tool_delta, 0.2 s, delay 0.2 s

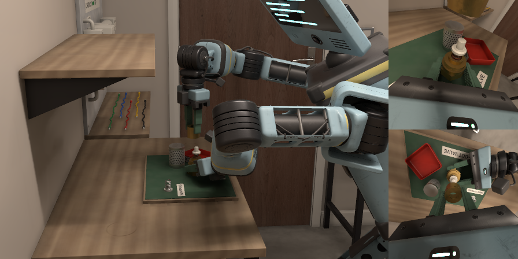R -4 414 1388, 0 100 -1, 51 -1 -86, 37. L 7 539 1388, -54 38 75, 82 0 58, 49. Base. Camera 1423, 0 29 96, 100 0 0

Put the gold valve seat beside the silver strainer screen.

R454482535500500534463 L500500500500500500490 B500500500
